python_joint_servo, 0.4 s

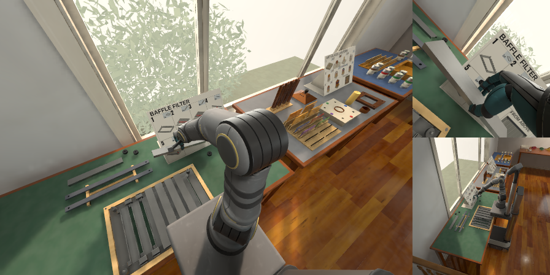R joints 57 4 55 134 -14 7 10, 452 0 168, 0 0 -100, 100 0 0, 30, tips 12 18 104, 17 60 105, 3 61 105. Torso joints 574. Base. Camera 6 118 743, 56 -33 -76, -51 -86 0
arm.servo_j([0.986, 0.072, 0.956, 2.331, -0.239, 0.123, 0.179])
arm.gripper.move(0.030)
arm.move_thumb(0.012, 0.018, 0.104)
arm.move_index(0.017, 0.060, 0.105)
arm.move_middle(0.003, 0.061, 0.105)
torso.move(0.574)
base.move(0.000, 0.000, 0.000)

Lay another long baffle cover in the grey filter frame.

arm.gripper.move(0.015)
arm.move_thumb(0.013, 0.028, 0.102)
arm.move_index(0.017, 0.054, 0.104)
arm.move_middle(0.003, 0.058, 0.104)
base.move(-0.038, 0.115, 0.002)
